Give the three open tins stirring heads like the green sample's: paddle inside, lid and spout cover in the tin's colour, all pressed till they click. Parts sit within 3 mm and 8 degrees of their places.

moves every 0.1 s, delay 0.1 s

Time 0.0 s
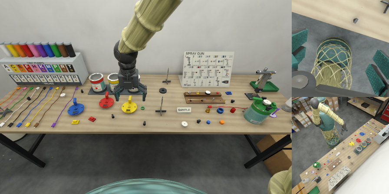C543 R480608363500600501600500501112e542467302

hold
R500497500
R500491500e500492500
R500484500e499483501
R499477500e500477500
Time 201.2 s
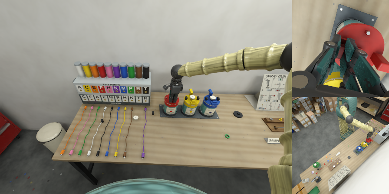C543 R547663416501600500504500600011e620545342

R499506500
R499508500
R500511500
R500513500
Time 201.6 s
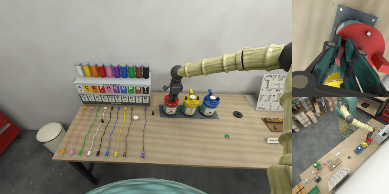C543 R547663417501600500504500600011e619545343

R500515500
R500517500
R499519500e501513503
R499522500e501513503
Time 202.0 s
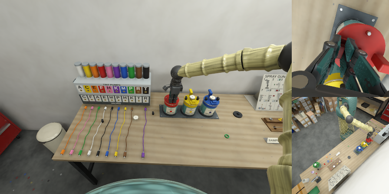C543 R547664417501600500504500600011e619545344

R500502502e499498500
hold
hold
R499503500
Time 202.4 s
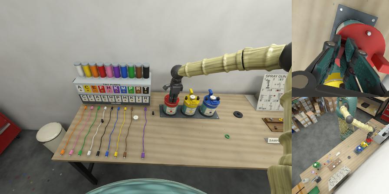C543 R547663416500600500504500600011e620545343

hold
hold
R500501501
hold
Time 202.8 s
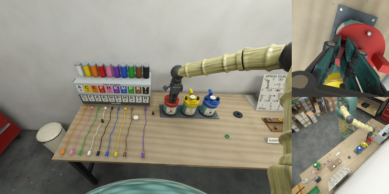C543 R547663416500600500504500600011e620545343

hold
hold
R500500500
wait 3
R499500500500500500510
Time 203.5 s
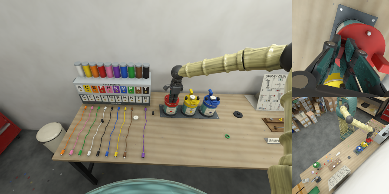C543 R547663416500600500503500600011e620545342

hold
hold
hold
hold
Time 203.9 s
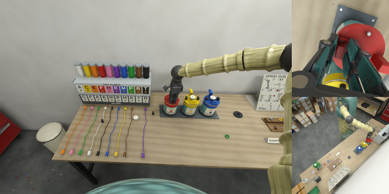C543 R547663416500600500503500600021e620545342

hold
R499488500
R495476499500500500539
R480470496e493484499
R463472493e483485505
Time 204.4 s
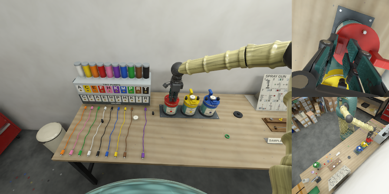C543 R543655415500600500504500600035e619540341

R449478493e472486511
R440486492e464489515
R437494491e459494518
R437498491e457496518
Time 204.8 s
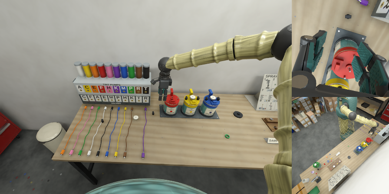C543 R523649412500600500504500600060e609536345

R437504490e455500518
R438512490e454506518
R443523491e455513518
R450534493e457519517
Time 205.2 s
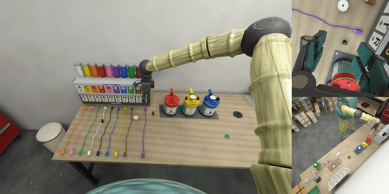C543 R496652408500600500503500600060e589536353

R460545494e461527516
R470553496e468532514
R481556497e476535512
R490554498e482535510
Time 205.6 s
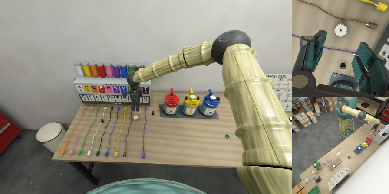C543 R480672406501600499503501600060e571547360

R496543499e489526506
R499529500e493519504
R500515500
hold
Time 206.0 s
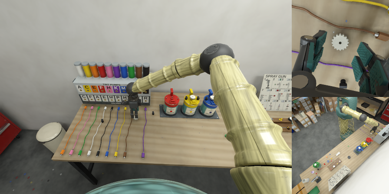C543 R478689406500600500503500600060e565560364

hold
hold
hold
R500509500500500500496
R500518500
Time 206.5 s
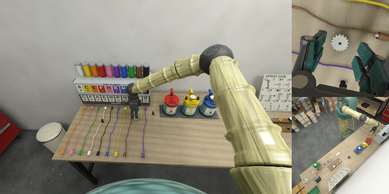C543 R478689406500600500503500600060e565560364

R500522499
R501520500
R501516500e500512501
R500511500
